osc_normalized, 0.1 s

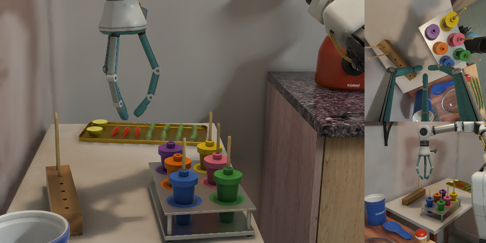R 526 -266 1008, -4 5 -100, -47 88 7, 18, tips 0 -15 200, 13 8 199, -14 8 200. Camera 657 807 1301, -20 -94 -28, -98 21 1

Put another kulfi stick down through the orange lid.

[0.102, -0.086, -0.005, -0.004, -0.006, 0.000, 0.79, 0.000, 0.000, 0.000, 0.000, 0.000, 0.000, 0.000, 0.000, 0.000]
